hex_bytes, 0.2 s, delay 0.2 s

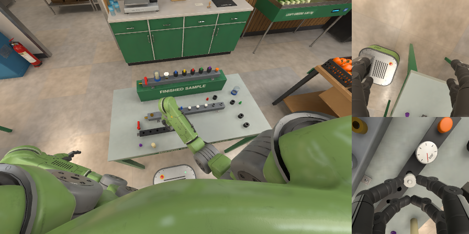R -40 735 326, 0 100 1, 72 0 -69, 16, tips 18 -16 146, 18 16 147, -18 6 143, -18 -6 143. L -520 671 60, 0 100 0, -50 0 87, 126, tips 18 74 147, 18 -74 147, -18 -74 147, -18 74 147. Base. Head -10 62. Camera 1639, 0 88 47, 100 0 0

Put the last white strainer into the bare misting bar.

A3D8727888057F38F8FDD8007EC80880081D80A80082D80F8007D380F800800800800800800000800800800800800800800800800800800800800800800800800
